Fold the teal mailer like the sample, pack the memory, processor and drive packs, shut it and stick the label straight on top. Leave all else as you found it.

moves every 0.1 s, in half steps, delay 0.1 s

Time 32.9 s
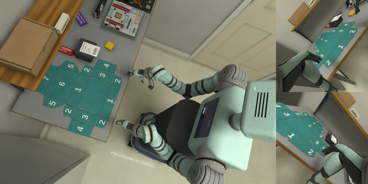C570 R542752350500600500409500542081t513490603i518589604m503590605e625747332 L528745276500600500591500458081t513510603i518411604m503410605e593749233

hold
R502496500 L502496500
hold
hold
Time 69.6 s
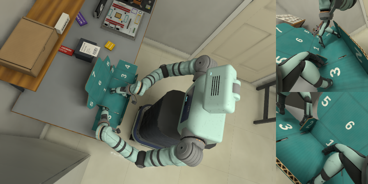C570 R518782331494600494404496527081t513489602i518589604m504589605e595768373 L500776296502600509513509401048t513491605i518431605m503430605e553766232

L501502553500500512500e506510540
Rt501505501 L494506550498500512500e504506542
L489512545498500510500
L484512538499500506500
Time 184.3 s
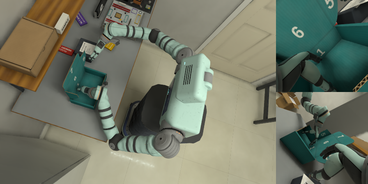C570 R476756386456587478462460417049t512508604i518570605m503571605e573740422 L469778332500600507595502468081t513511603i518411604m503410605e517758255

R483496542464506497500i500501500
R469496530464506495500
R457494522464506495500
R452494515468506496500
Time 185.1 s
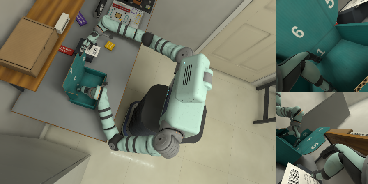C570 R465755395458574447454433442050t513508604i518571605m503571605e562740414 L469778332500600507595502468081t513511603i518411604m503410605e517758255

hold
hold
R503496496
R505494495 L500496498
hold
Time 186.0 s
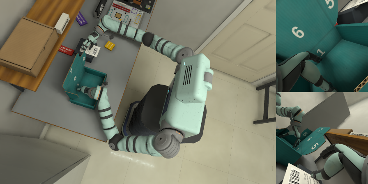C570 R466754395458574447454433442050t513508604i518571605m503571605e563741414 L469778332500600507595502469081t513511603i518411604m503410605e517757255

R488488461500496500500 L507528497500496500500
R491490465500496500500 L503524496
R500494478 L502518498m500501501
R513498488 L500516498
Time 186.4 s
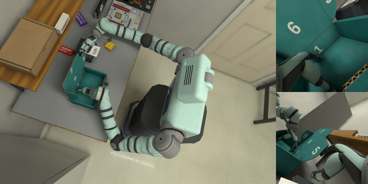C570 R464753387460574446456433440050t513508604i518571605m503571605e560740411 L470782332499600507596504471081t513511603i518411604m503409604e519759254

R531500490500502500500
R546498487500504500500 Lt501500500m501503502
R548498477500504500500
R541498470500504500500
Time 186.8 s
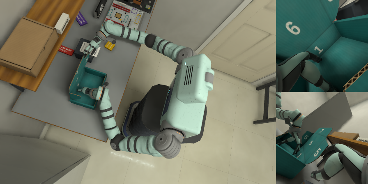C570 R471753385459574447454433442050t513508604i517571605m503571605e567745415 L469782332498600507596504471081t512511603i518411604m503409604e519759255

R532498464500504500500i501500500
R523496456500504500500 Lt501498501m501503502
R514496452500504500500
R506498450i502503500
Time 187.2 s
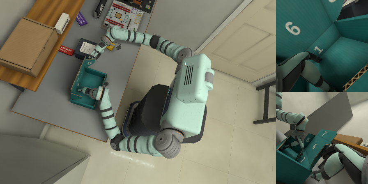C570 R478753377457575449452433443049t513508604i517568605m503571605e576749417 L469782332498600507596504471081t512512603i518411604m503409605e519759254

R495498452500502500500
R487498454500504500500i502504500 Lm501504502
R481498462500504500500 Lt502498501
R478498469500504500500
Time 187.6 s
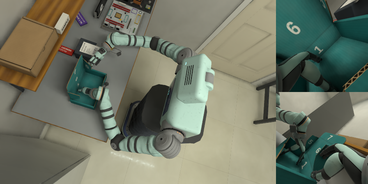C570 R477753367455574451450433445050t513508604i519571605m503570605e576751415 L469782332498600507596504472081t512511603i518411604m503409605e518759254

R475498474500504500500i499500500
R473498480500504500500i499499500 Lm500505502
R475498485500504500500
R475500491500504500500m501502501
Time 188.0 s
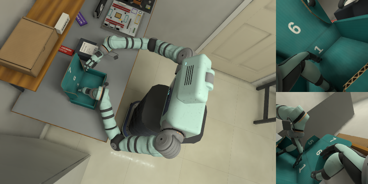C570 R471753362454574451448433447050t513508604i518572605m503570605e572751412 L469782332498600507596504471081t513511603i518411604m504409605e518759254

R476498497 Lt501498501
R478498500
R479498502
R483498505m500503500 Lm500506503
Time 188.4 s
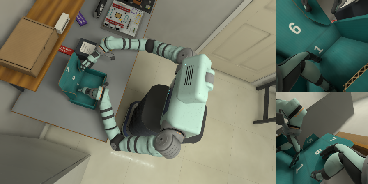C570 R467753362453574452448433448050t513508604i518571605m504570605e568751409 L469782332498600507596504471081t513511603i518411604m503409605e518759254

R489498502
Rm499503500
hold
Lm501506502
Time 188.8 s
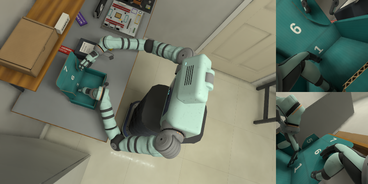C570 R465753362453574452448433447050t513508604i518571605m504570605e566750408 L470782332497600507596505471081t513511603i518411604m503409606e518759254

R500498500m499503500 Lm501507501
R516496499
R535494499m499502500 Lt501497501
R543492499e535500528
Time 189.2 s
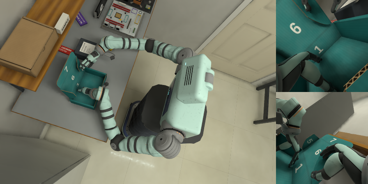C570 R468752362453574452448433447051t513508604i518571605m504572605e567750409 L469782332498600507596504471081t513511603i518411604m504410605e518759254

R545490499
R551486502 Lm500507502
R556484507 L502514498
R562482515500500498500m500500501 L502496498
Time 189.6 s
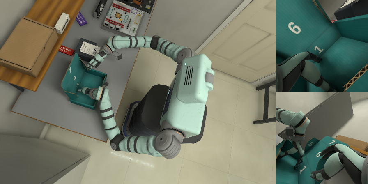C570 R479750363452574453448433448051t513508604i518571605m503572605e576750416 L469782332498600507596504471081t513511603i518411604m504410605e518759254

R567484522m500499500 L502472498501502496500t500496501
R577490532503502496500m500498500 L506436499504512503500
R585496544504506493500 L511412496505522507500t499501500m500497499e477476485
R588498549504508493500 L517410485506528509500t499503499m500495499
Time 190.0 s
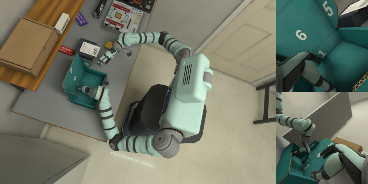C570 R494748370453576455445435448051t513508604i518571605m503571605e590748424 L470773332498600509594505465081t513507604i518411604m504416607e517758254

R586500548504506493500 L522422472508532512500m500495499
R584504550504506491500 L528448444508532512500
R582504549504508491500 L533474417508532510500t500501500
R584504550506508491500 L538484406508532510500
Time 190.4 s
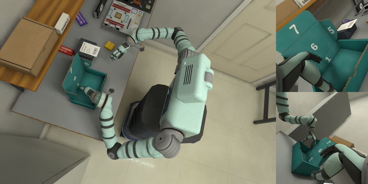C570 R513749382455580460438440450050t513508604i518571605m503571605e612741431 L475759323491598516582516445081t513510603i518411604m504411606e515755243

R586504550506506491500 L538484402508532512500
R584502550504506493500 L538486404508532512500
R583502552504508493500 L538488404506534511500
R583504552504508491500 L538488404506534509500e575474391
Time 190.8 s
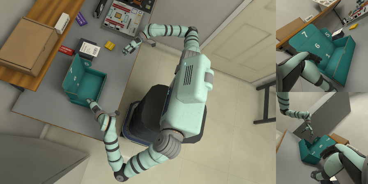C570 R531750393458584465432445452050t513508604i518571605m503571605e634734430 L483756303487596524564527428081t513511603i518411604m504411606e525754217

R583504552504508491500 L538486404508532510500e585472401
R585504552504508491500 L538486404508532512500e589468412
R585504552504506491500 L538486404508532512500e592468427
R583502552506506491500 L536486405508532512500e591474445
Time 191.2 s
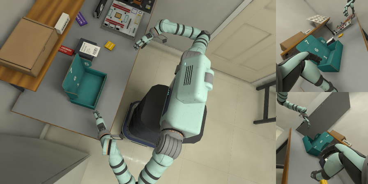C570 R550751405461587470426451454050t513508604i518571605m503571605e652731422 L492752282486593533541536416081t513511603i518411604m504411606e543747194

R578502548506508493500 L534488405506530511500e587484463
R550502533 L527498406506528509500e578496479
L520506412507524507500e564502488
R502500502500500498500 L509506447503514505500
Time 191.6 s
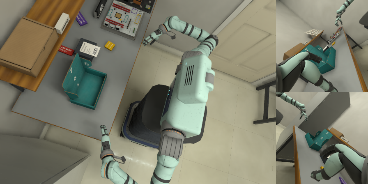C570 R563752413463589473422455456050t513508604i518571605m503571605e664728413 L499751262486590542518544412081t513511603i518411604m504411606e563744186

L502504482
hold
hold
hold
hold
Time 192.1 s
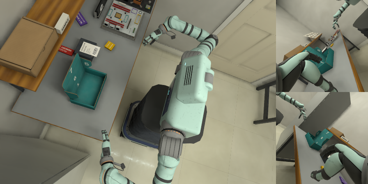C570 R563752413464589474422456456050t513508604i518571605m503571605e664728414 L500752258486589543514544411081t513511603i518411604m504411606e567744185

R502496500
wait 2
B500500501
R502498500 B501498507
B502493519
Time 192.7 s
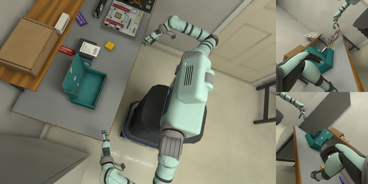C570 R563752413464589474422456456050t513508604i518571605m503571605e664728414 L500752257486589543514544411081t513511603i518411604m504411606e567744185

B504489533
B505485546
B507482556
B508479564
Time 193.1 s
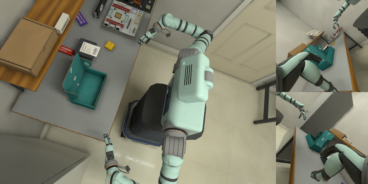C570 R553752413467590470426456449050t513508604i518571605m503571605e653728423 L505752252482589541522544413081t513511603i518411604m504411606e578744187

B508477570
B509477572
R500498500 B509477571
B508478568
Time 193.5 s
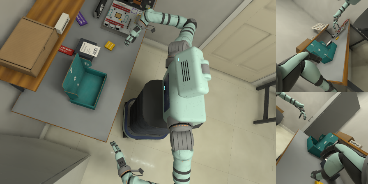C570 R529752411474589464439456435050t513508604i518571605m503571605e625728441 L517752243474589536540544420081t513511603i518411604m504411606e602744194

L500498498 B508480563
B507483554
B505486543
B503490530
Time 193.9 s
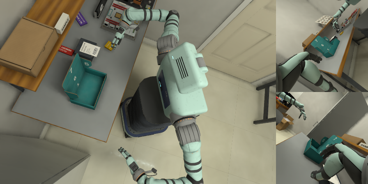C570 R508752404481589459453456424050t513508604i518571605m503571605e597728452 L529752237468589531555544429081t513511603i518411604m504411606e623744205

B502495517
hold
hold
hold
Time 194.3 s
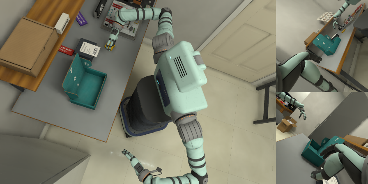C570 R502752401484589458457456421050t513508604i518571605m503571605e587728454 L533752235466589529559544433081t513511603i518411604m504411606e628744210

hold
hold
R456490503t500498500i500502500m500502500
R411484504t500492500i500507500m500508500
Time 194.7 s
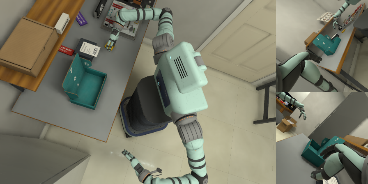C570 R503752400484589458457456421050t513508604i518571605m503571605e588728454 L533752235466589529559544433081t513511603i518411604m504411606e628744209

R397486506t500487500i500513500m500513500
R396490509t500488500i500512500m501512500
R397500514
R399508516
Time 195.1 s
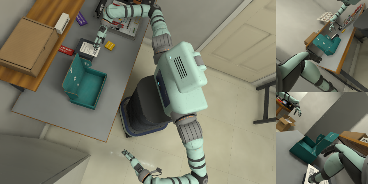C570 R481750402484589458458456421074t512497605i518583606m503582606e566726456 L533752235466590529559544433081t513511603i518411604m504411606e628744209

R400512519
R400514519
R398516518
R398516518
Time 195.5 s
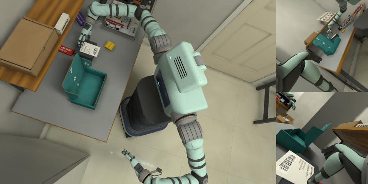C570 R456754406484589458458455421079t512494604i518586605m504585606e539729449 L533752235466589529559544433081t513511603i518411604m504411606e628744209

R400514520
R403516517504502503500e394506427
R419522506514500503500e408496428
R442528496524496503500e430484443
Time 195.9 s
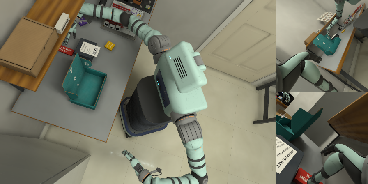C570 R436757410484589458458455421079t512494604i518586605m504585606e522731438 L533752235466590529559544432081t513511603i518411604m504411606e628744209

R469528492532494504500
R490528488538494504500
R501528486538494504500
R503530484536494505500
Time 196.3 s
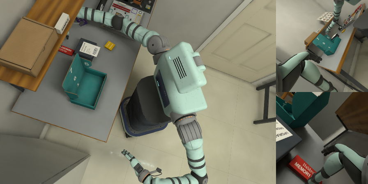C570 R427765409484596478462473411079t512494604i518586605m504585606e513728430 L533752235466589529559544433081t513511603i518411604m504411606e629744209

R503530484536494505500
R501528484534494503500
R502514490520496502500
hold
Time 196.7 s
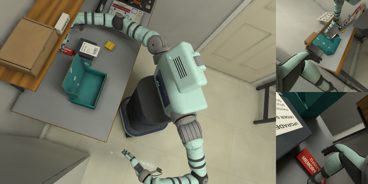C570 R427773406481598506467499405079t512494604i518586605m504585606e513729431 L533752235466589529559544433081t513511603i518411604m504411606e629744209

hold
hold
R500512498500502500500t500505500i500496500m500496500
R499526496
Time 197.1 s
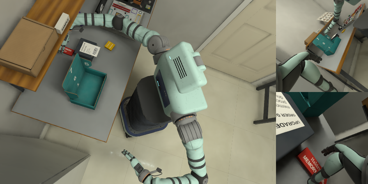C570 R428773406480598506468500405079t512494604i518586605m504585606e513729431 L533752235466589529559544433081t513511603i518411604m504411606e629744209

R498528498t500505500i500496500m500496500
R500524498t500504500i500497500m500496500
R500520498t500505500i500496500m500496500
R502516498500502500500t500505500m500495500
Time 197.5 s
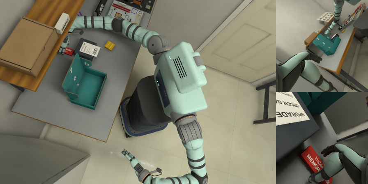C570 R427780405481598507467500406067t513500605i518580606m504580605e513733428 L533752235466589529559544433081t513511603i518411604m504411606e629744209

R502508500t500504500i500496500m500495500
Rt500504500i500496500m500495500
Rt500504500m500495500
Rt500504500i500496500m500495500
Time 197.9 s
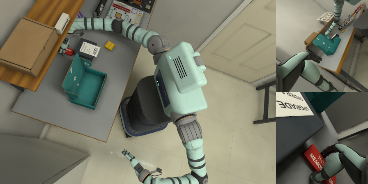C570 R427782405481598507466500406056t513505605i518575606m504574606e513733428 L533752235466589529559544433081t513511603i518411604m504411606e629744209

Rt500504500i500496500m499495500
Rt500504500i500496500m499495500
Rt500504500i500496500m500495500
Rt500504500i500496500m500495500
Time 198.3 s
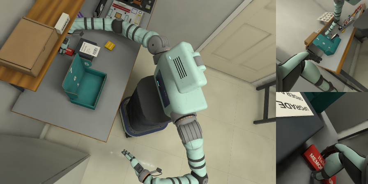C570 R427782405481598507466500406047t513510605i518571606m503568606e513733428 L533752235466589529559544433081t513511603i518411604m504411606e629744209

Rt500504500i500496500m500494500
Rt500499500i500495500m500500499
Ri500495500
Ri500495500
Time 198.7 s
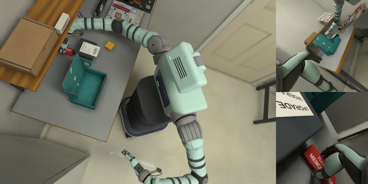C570 R427782405481598507466500406043t513511605i518567606m503566606e513733428 L533752235466589529559544433081t513511603i518411604m504411606e629744209

Rt500502500i500499500m500499500
Rt500507499i500497499m500498500
Rt501512499i500494499m500496500
Rt501514498i500492498
